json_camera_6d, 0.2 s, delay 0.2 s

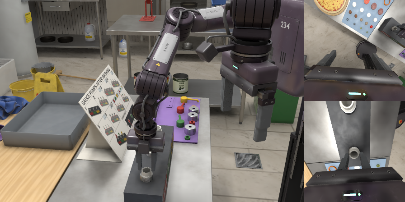R -16 207 1043, 1 90 44, 99 6 -15, 33. L 170 33 622, 2 90 44, -29 -42 86, 110. Base. Camera 1601, -2 -90 -44
{"right": {"position": [-0.016, 0.207, 1.043], "rotation": [0.157, -0.438, 0.885, 0.988, 0.056, -0.147], "gripper": 0.033}, "left": {"position": [0.170, 0.033, 0.622], "rotation": [-0.956, 0.146, -0.255, -0.294, -0.415, 0.861], "gripper": 0.110}, "base": [0.000, 0.000, 0.000]}

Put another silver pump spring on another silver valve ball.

{"right": {"position": [-0.014, 0.151, 1.079], "rotation": [0.157, -0.437, 0.886, 0.987, 0.057, -0.147], "gripper": 0.036}, "left": {"position": [0.170, 0.033, 0.622], "rotation": [-0.956, 0.147, -0.255, -0.294, -0.414, 0.861], "gripper": 0.110}, "base": [0.000, 0.000, 0.000]}
